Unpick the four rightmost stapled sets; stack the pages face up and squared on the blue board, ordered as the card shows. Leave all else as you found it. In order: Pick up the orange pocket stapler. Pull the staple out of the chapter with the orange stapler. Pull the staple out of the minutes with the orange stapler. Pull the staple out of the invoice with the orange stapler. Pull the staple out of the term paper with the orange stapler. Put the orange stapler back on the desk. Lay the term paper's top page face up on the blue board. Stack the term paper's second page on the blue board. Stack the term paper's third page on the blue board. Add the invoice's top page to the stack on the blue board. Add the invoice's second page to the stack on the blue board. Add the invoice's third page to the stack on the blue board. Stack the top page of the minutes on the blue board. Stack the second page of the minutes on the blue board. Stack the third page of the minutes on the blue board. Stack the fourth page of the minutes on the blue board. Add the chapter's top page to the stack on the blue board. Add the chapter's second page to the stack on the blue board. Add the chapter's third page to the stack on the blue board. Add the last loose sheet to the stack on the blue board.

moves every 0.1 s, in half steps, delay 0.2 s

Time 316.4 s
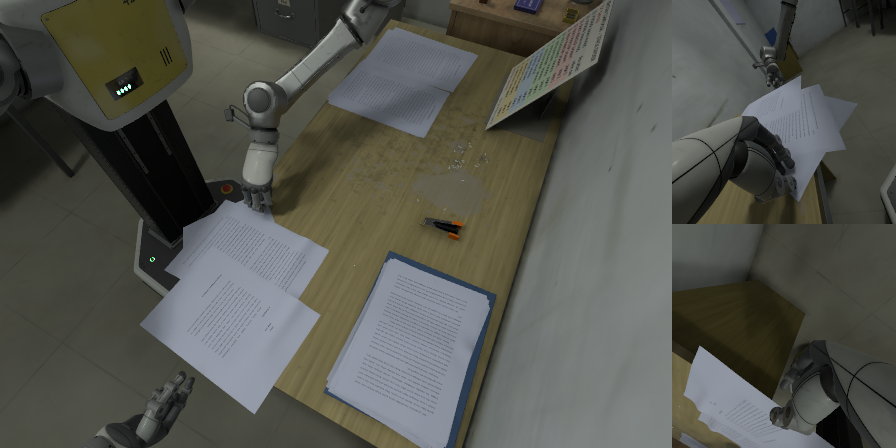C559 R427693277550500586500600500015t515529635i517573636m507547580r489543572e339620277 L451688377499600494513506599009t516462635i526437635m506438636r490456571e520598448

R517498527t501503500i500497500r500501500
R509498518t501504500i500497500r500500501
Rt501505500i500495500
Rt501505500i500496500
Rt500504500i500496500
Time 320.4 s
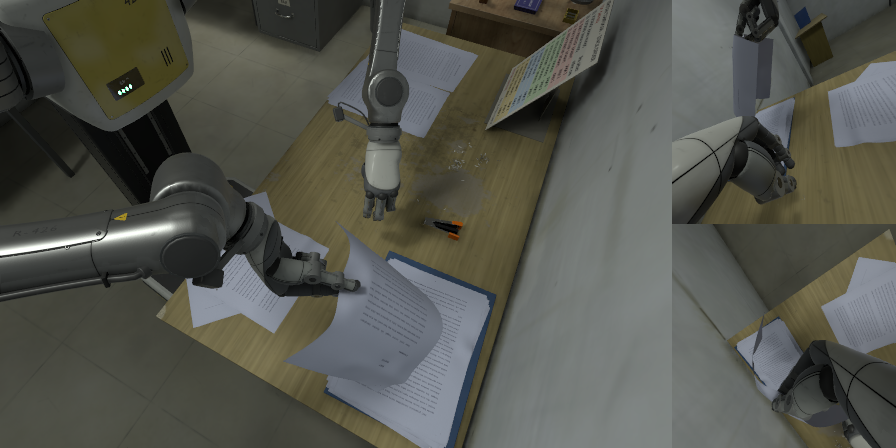C559 R503625296597522485478598501000t517541636i518557636m507548568r489547560e384572278 L517669358499600494497506600009t516462634i526437635m506438636r490456571e517568457

R597550522495536480500t502520493 L559500484498492498500
R571564519497528484500t502520493 L559500486498492500500
R529582515t502520493 L561500484500492500500
R490596508500506500500t502520493e522558511 L559498482500492498500
R474602505502502504500t502520493 L557498480500492498500
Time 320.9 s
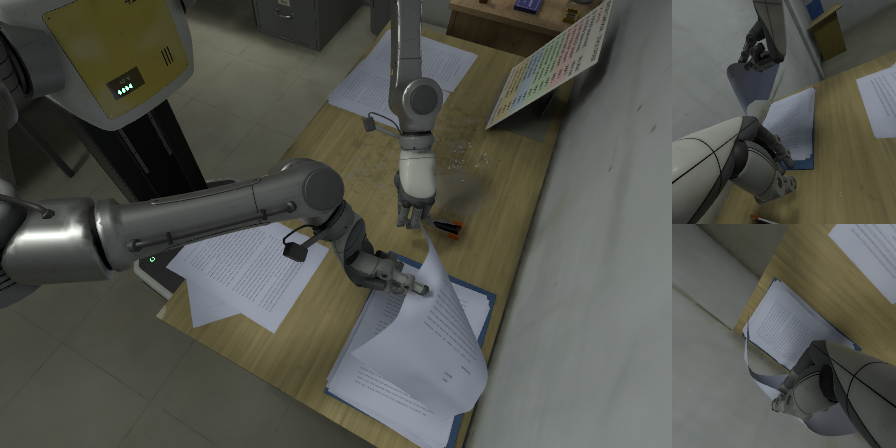C559 R528638300590505457496600502000t517541636i518557636m507548568r489546560e413582290 L534670354500600494490506599009t516462634i526437635m506438636r490456571e517569451

R474598509504500506500t502520493 L557498484500492498500
R472596511504500512500t502520493 L561500484500492498500
R472588511507500516500t502520493e508540508 L548500488500494498500e499522468
R472578513509500520500t502520493 L522500493
R472562513513500524500t502520493
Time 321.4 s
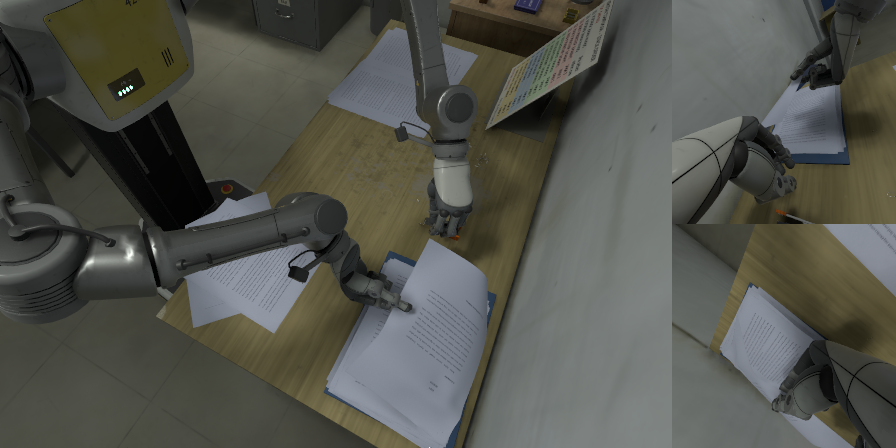C559 R524663302589509455492600504000t517541636i518557636m507548568r489547560e416597291 L550670349501600494483506598009t516462634i526437635m506438636r490456571e516571442

R470544513515500527500t502520493
R474526511515500527500t502520493 L491496478
R478514511513500526500t502520493 L480498437
R484508509509498518500t502520493 L475498429
R490502502504498510500t502520493 L484498459
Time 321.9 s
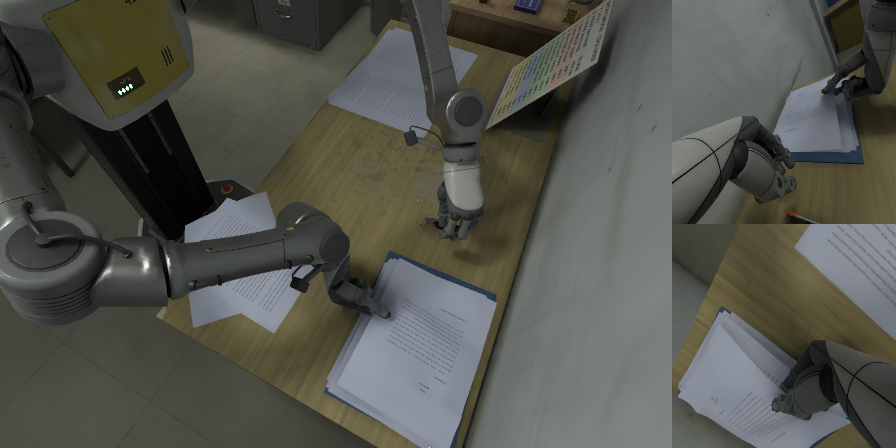C559 R518680306584532457471595514000t517541636i518557636m507548568r489547560e417601292 L553670347501600494482506598009t516462634i526437635m506438636r490456571e516573439

Rt502520493
Rt502520493
Rt502520493 L498498504
Rt502520493
Rt502520493
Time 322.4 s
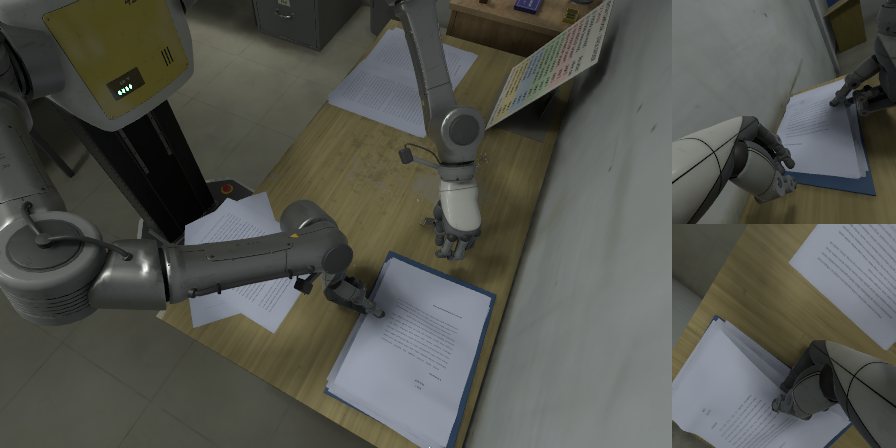C559 R516681307582541459463591518000t517541636i518557636m507548568r489547560e417601292 L550670337501600494482506598009t516462634i526437635m506437636r490456571e513573431

R498498500t502520493 L496498500
Rt502520493 L496498500
Rt502520493
R498498500t502520493
Rt502520493
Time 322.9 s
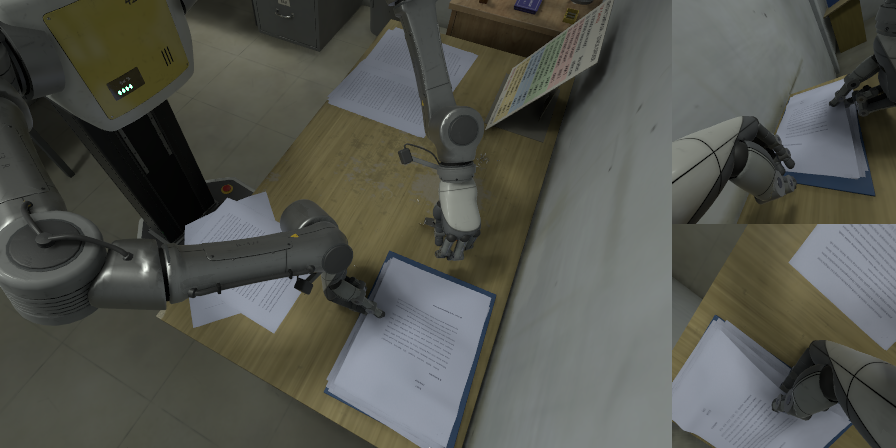C559 R516681307582541459463591518000t517541636i518557636m507548568r489547560e417601292 L550670337501600494482506598009t516462634i526437635m506437636r490456571e513574431

R496498500t502520493 L496498494
Rt502520493 L489500462
R494498500t502520493 L481502427
R492498500t502520493 L474510407
R492498498t502520493 L475522411
Rt502520493 L482552441e476582441
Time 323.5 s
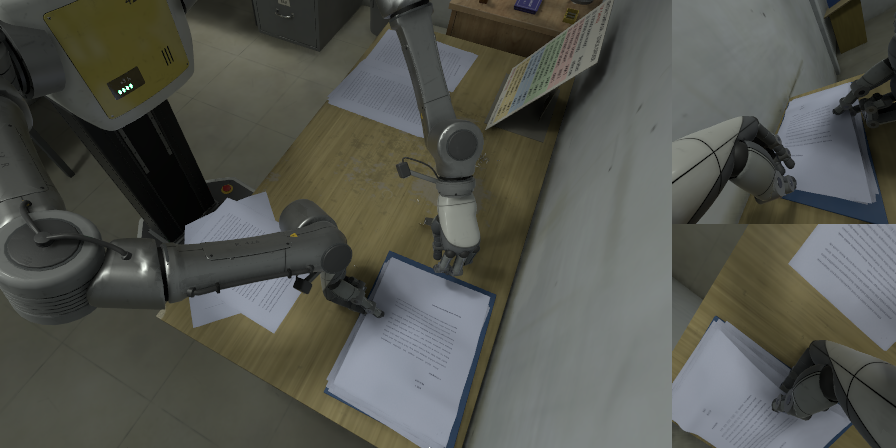C559 R515681306582541459463591518000t517541636i518557636m507548568r489547560e417600292 L547671327501600494482506598009t516462634i526437635m506437636r490456571e510575423

R498498502t502520493 L491574474
Rt502520493 L498566498
Rt502520493 L498540502
Rt502520493 L498516502
Rt502520493 L496506504
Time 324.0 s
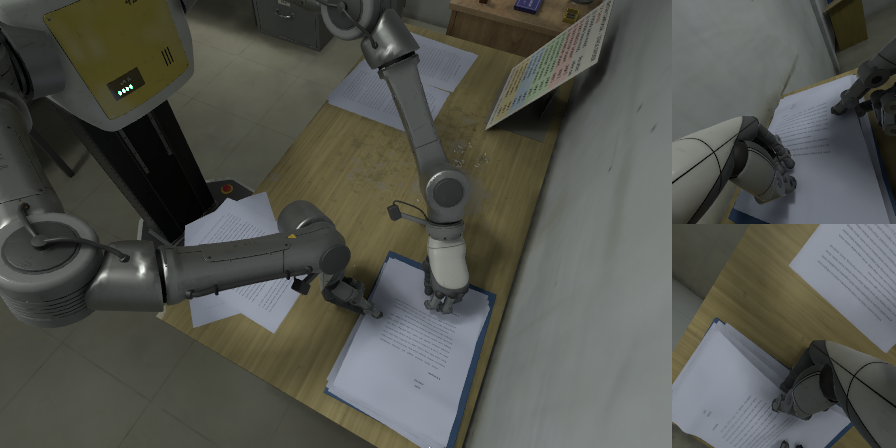C559 R515681306582541459463591518000t517541636i518557636m507548568r489547560e416600291 L545685316501600495482505598009t516462634i526437635m506437636r490456571e505591411

Rt502514495i502488496m500499502r500499503 L498500504
Rt500504498i500499499m500499506r500499505
Rt499497499i499506500m500499511r500497510
Rt499496499i499508500m500500510
Rt500496499i499511499r500499505
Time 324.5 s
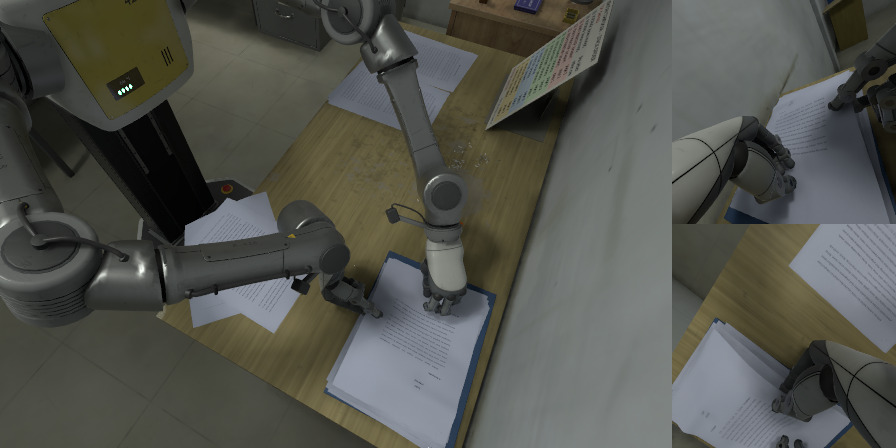C559 R514681306582541459463591518000t517540635i518556636m507547572r489545564e417600291 L545686316501600494482506598008t517462634i526437635m506437636r490456571e505593411

Rt500498500i500506499r500500502
Ri500502500
R498496500500502502500t500498500i500501500
R502492500507502514500
R506486498513500526500t500499500
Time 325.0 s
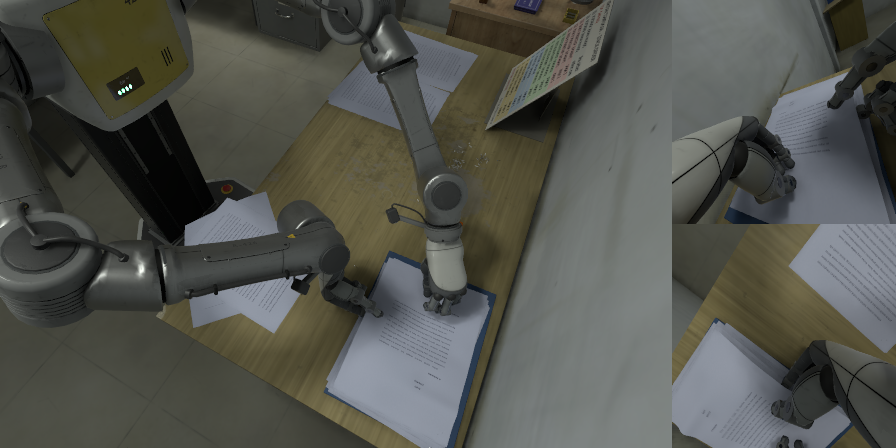C559 R514681306581541459463591518003t516536635i517565636m507547581r489543571e416600291 L545686316501600494482506598008t517462634i526437635m506437636r490456571e505593411

R508484498517500531500t500498500i499503500
R504486500517500533500
R498490502515500533500t499496500i499504500
R492490508515500529500t500498500i500502500
R475492515513500526500t500496500i500504500
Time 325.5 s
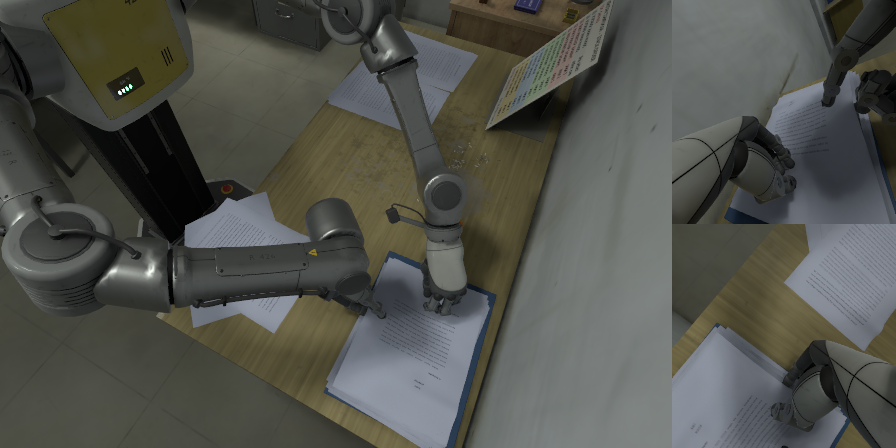C559 R515679306568565465442576529008t516534634i517567635m507548581r489543571e420600295 L545686316501600494482506598008t517462634i526437635m506437636r490456571e505593411

R459492522511500522500 Lt500501501
R453486524
R457480522502500504500
R473484515 Lt500501500
hold
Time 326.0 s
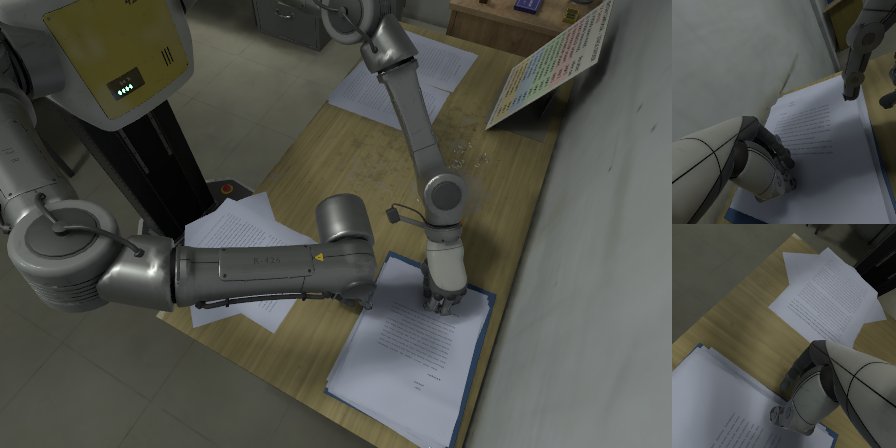C559 R506677311555579472430562535014t515529634i517571635m507548581r489543571e422600296 L545686316501600494482506598008t516462635i526437635m506437636r490456571e505593411

R498498502
hold
hold
hold
hold
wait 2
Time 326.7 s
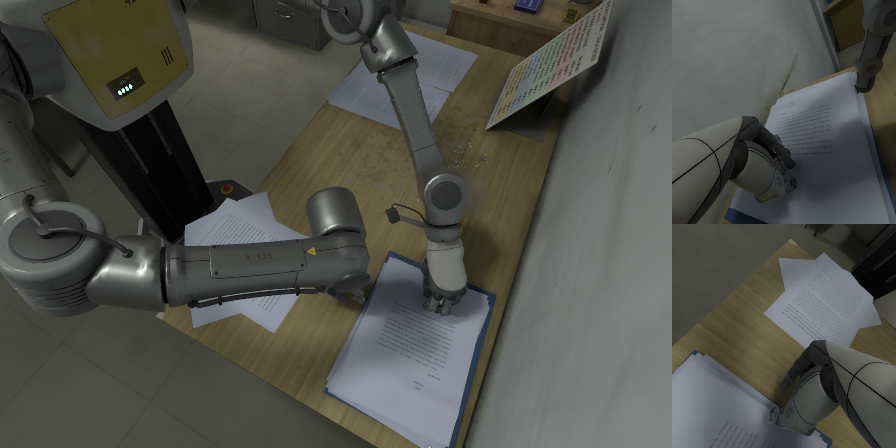C559 R504676312555579473429561535014t515529634i517572635m507548581r489543571e420599294 L545686316501600494482506598008t516462635i526437635m506437636r490456571e505593411

R480500507500490500500 L498478502
R462502511500480500500 L496460510
R454502512500476500500 L482462545t500501500
R455502514500476500500 L463478582
R457502516500476500500e473494481 L454486602t500499500
R459502514500476500500 L452488604t500499500
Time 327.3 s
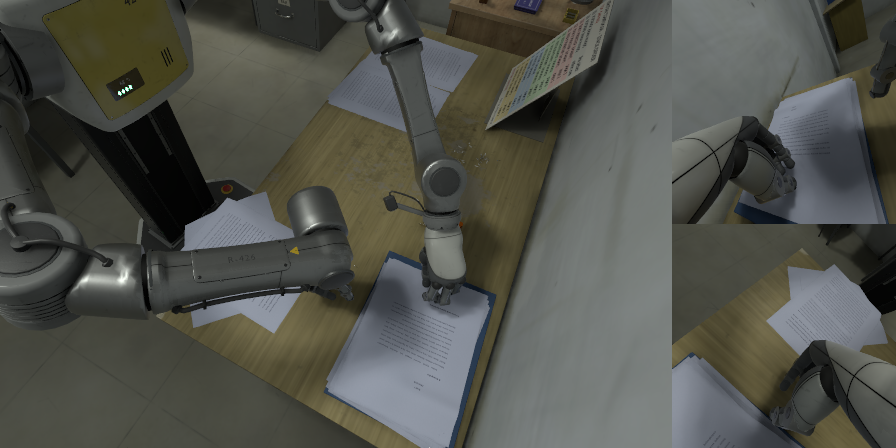C559 R497677314559579480426562525014t515529634i517572635m507548581r489543571e415598290 L542680321502600494481506598009t516463635i526437635m506437636r490456571e507586415

R458502510500476500500 L446490602
R458502510500476500500 L438492595500502502500
R456504510500476500500 L425496587502506502500
R458504512500478500500 L417500577502508502500
R458504512500476500500 L406502564502510502500
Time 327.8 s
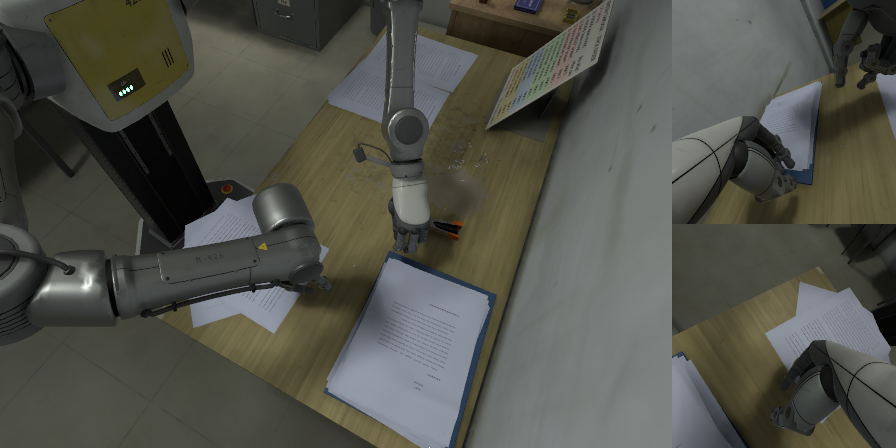C559 R486678317562578493422562508014t515529634i517572635m507548581r489543571e407596285 L529678347502600493482507598008t516462635i526437635m506437636r490456571e518578444

R460504510500476500500 L400506552502510502500e505500534
R460504510502476500500 L396506542502512502500e503504516
R458504510502476500500 L393510536500514502500e502510506
R458504512500476500500 L391510534500514502500e502512500
R458502512500476500500 L391508534502512502500e502516494
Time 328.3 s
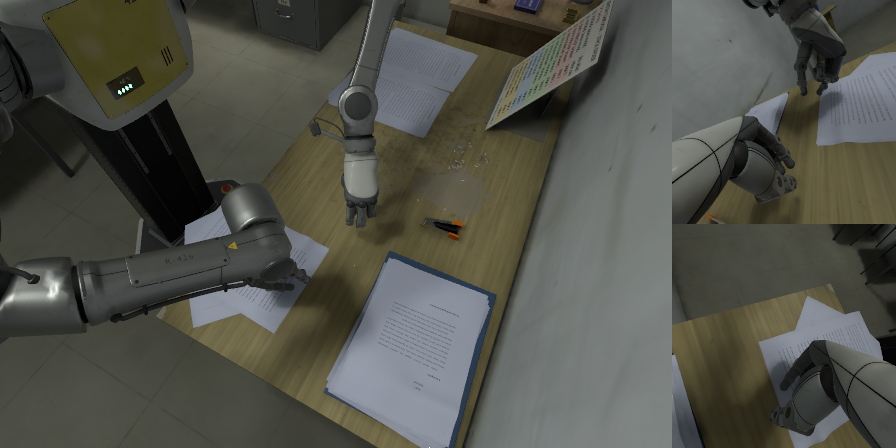C559 R476679321563578507423563492014t515529634i517572635m507548581r489543571e399595281 L504679361502600494491506599008t516462635i526437635m506437636r490456571e520577457

R460502512500476500500 L393508534502512502500e504520494
R460504510500476500500 L393508532500514502500e501524484
R460504510500476500500 L393508532500514502500
R460502512500478500500 L393508532500514500500
R458502512500478500500 L393510534500512500500e499534462
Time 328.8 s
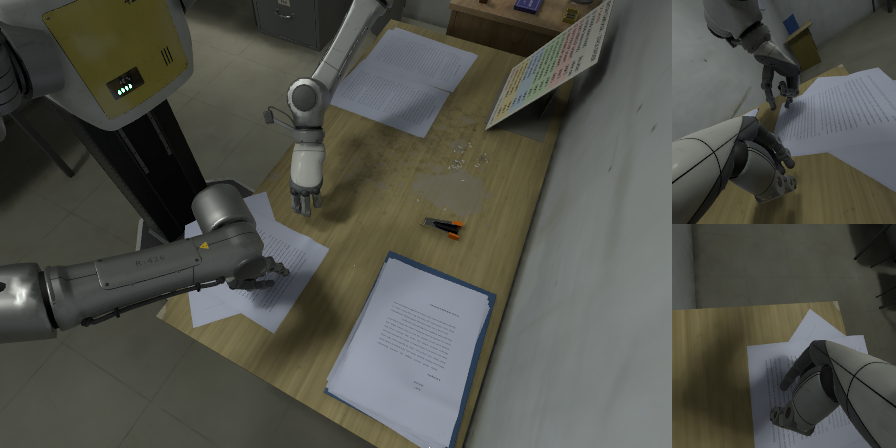C559 R466680324560577521427563475014t515529634i517572635m507548581r489543571e392594278 L476681370500600494502506600008t516462635i526437635m506437636r490456571e520582457

R458504512500476500500 L399512532500512500500e496538456
R458504512500476500500 L425528525502510502500
R458504512500476500500 L455542516
R460502514500476500500 L480534507
R462504513502476500500
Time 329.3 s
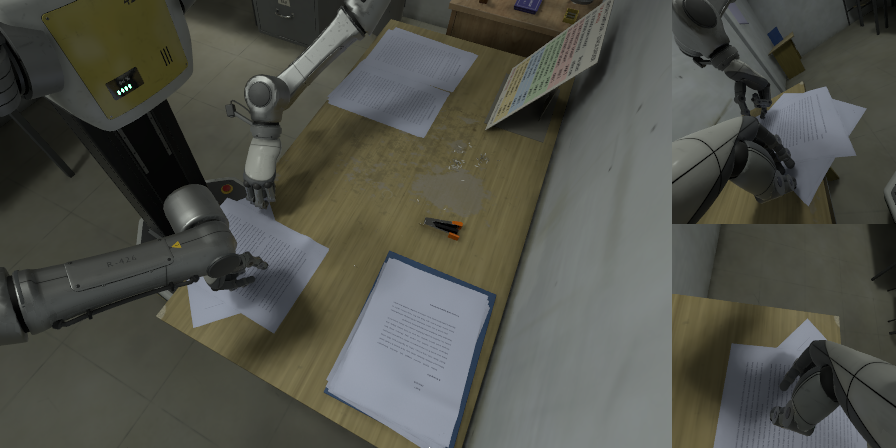C559 R455681327555577533434564460014t515529634i517572635m507548581r489543571e384594275 L452686377499600494512506599008t516462635i526437635m506437636r490456571e520592448

R468516509500482500500
R478526503500488500500
R487520486 Lt499503501
R493506466
R492498446 Lt499504501
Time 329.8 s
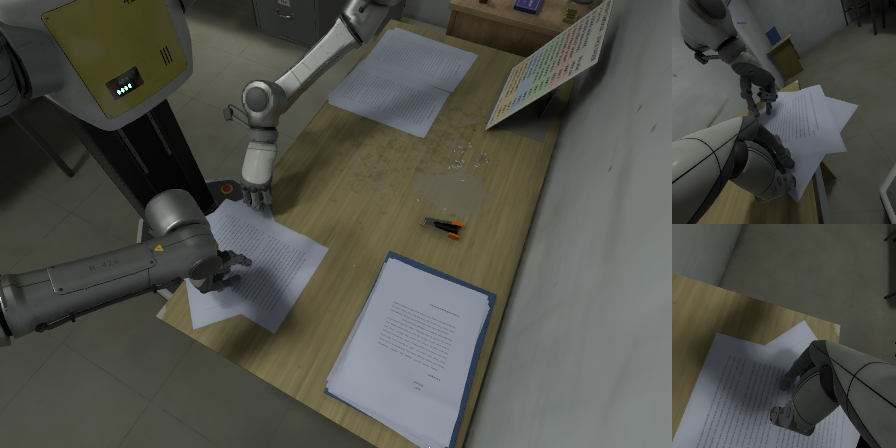C559 R447686329549577542442564450014t515529634i517572635m507548581r489543571e379595274 L451688377499600494512506599006t517460634i526437635m506437636r490456571e520596446

R491498434
R491500428 Lt499505501
R493500426e460490496
R493500428e468486497
R491502428i499502501 Lt499505501
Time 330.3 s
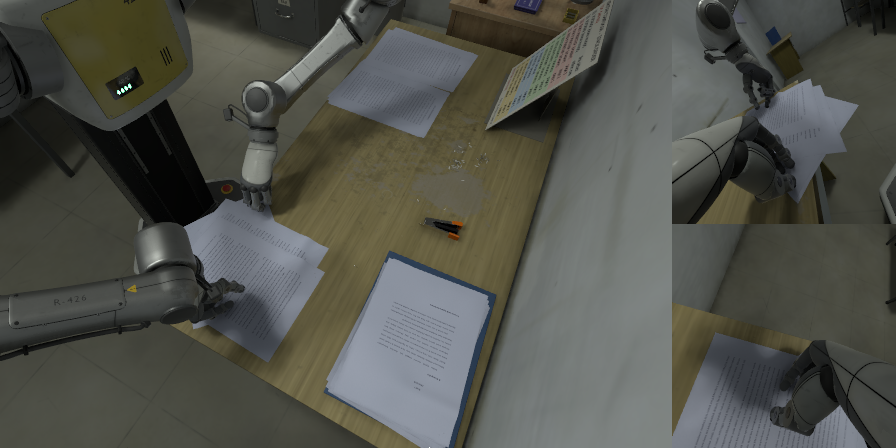C559 R445686313548577542442564450014t515529634i517571635m507548581r489543571e369593273 L451688377499600495512506599007t517460634i526437635m506437636r490456571e520596446

R491500428
R491500434
R496498458i499504501 Lt499506501
R499496484500500498500
R498484498506498492500i499504501
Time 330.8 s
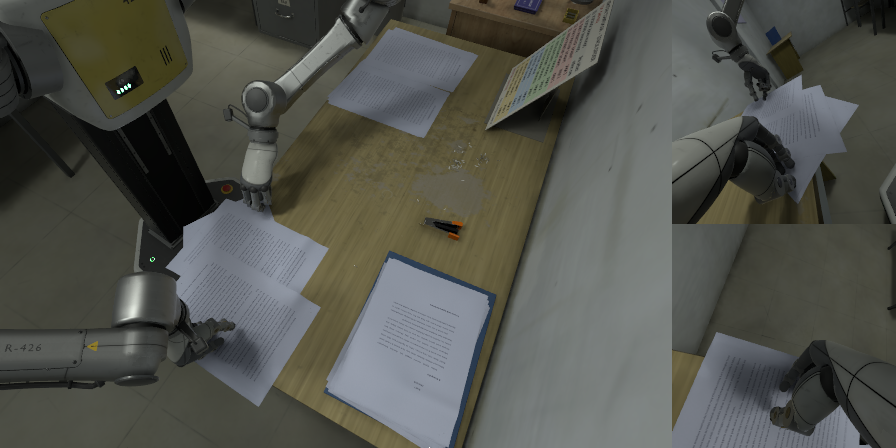C559 R443686295548577542441564450013t515529634i516570635m507547581r489543571e360591272 L451688377499600495512506599008t517461634i526437635m506437636r490456571e520596446

R492472494513496485500i499504500
R477476479521490481500i500501500
R464486461525486477500i500499500 Lt499506502
R458496450529486477500
R460498448529484477500
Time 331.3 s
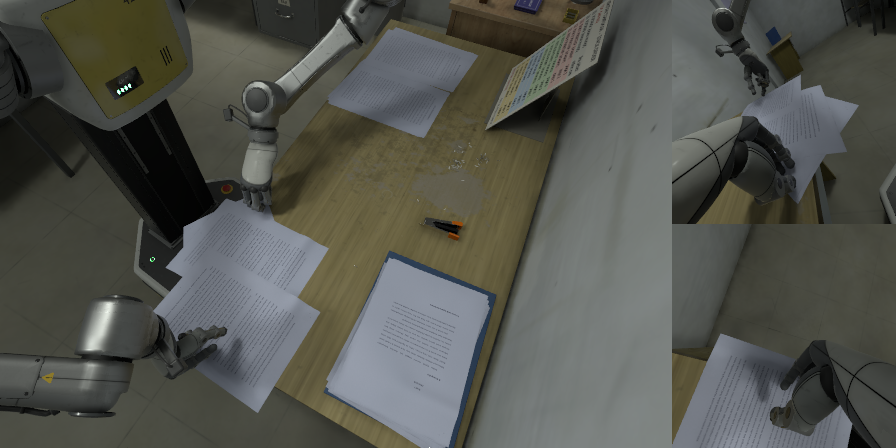C559 R440682291553567552451575455015t515529634i516574636m507547581r489543571e351590272 L451688377499600494512506599008t517461634i526437635m506437636r490456571e520596446

R462498449529484475500i500499499 Lt499506502
R462498451529484475500
R466506457529486475500
R473518467529486475500 Lt499507501
R483534479529484475500
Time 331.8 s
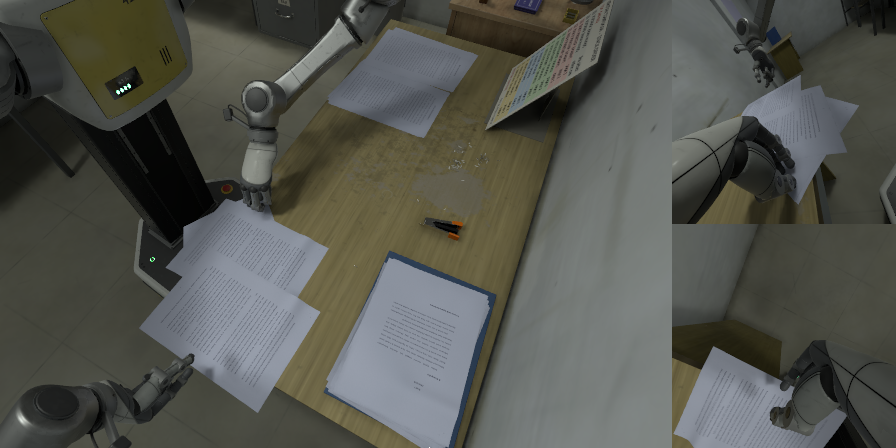C559 R430681279555539574473592471014t515529634i516572635m507547581r489543571e335597275 L451688377499600494512506599008t517461635i526437635m506437636r490456571e520596446

R494544488529484477500
R498552496529484477500
R500548498527486479500 Lt499507502
R498530502518492487500
R500510504
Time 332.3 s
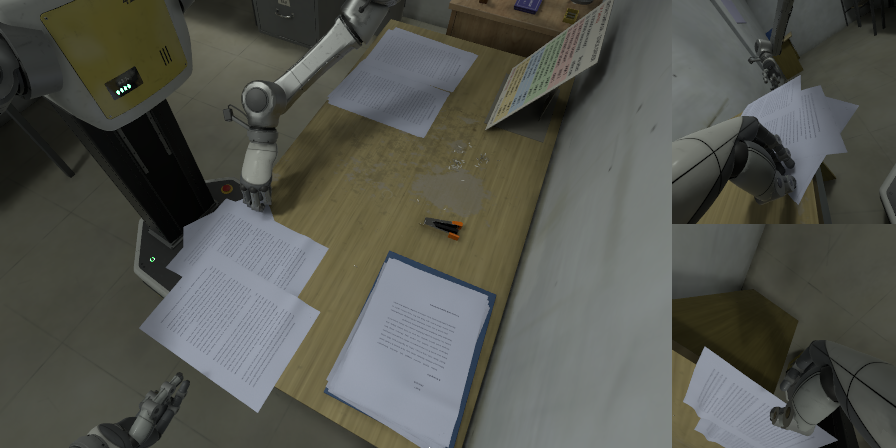C559 R427690274548506587496600495014t515529634i516572635m507547581r489543571e339615276 L451688377499600495512506599008t517462634i526437635m506437636r490456571e520596446

hold
hold
hold
hold
hold
R502498502 Lt499508501
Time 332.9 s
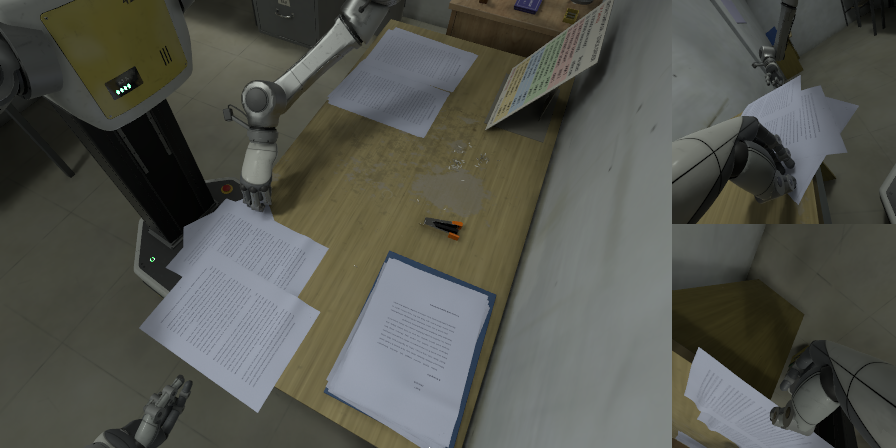C559 R426692274546500589500600500014t515529634i516572635m507547581r489543571e342623277 L451688377499600495512506599008t517462634i526437635m506437636r490456571e520596446

hold
hold
hold
R505498522500506500500e492492498
R510498542500512500500t500502500i500499500
R516498549 Lt499507502
